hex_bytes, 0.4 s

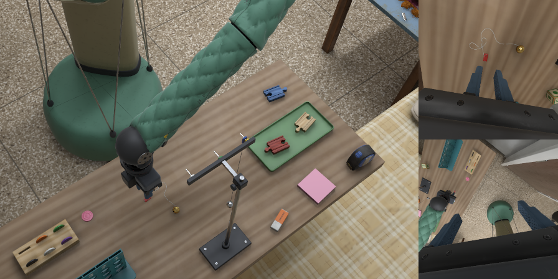R -408 733 586, 0 100 0, -99 0 13, 110. L -98 1238 579, 5 100 -5, 62 -7 -78, 24. Camera 1312, 5 86 51, 100 -5 0

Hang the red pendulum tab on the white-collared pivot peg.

7FD8027FE8008008000007EC7E78D18B880D727C88
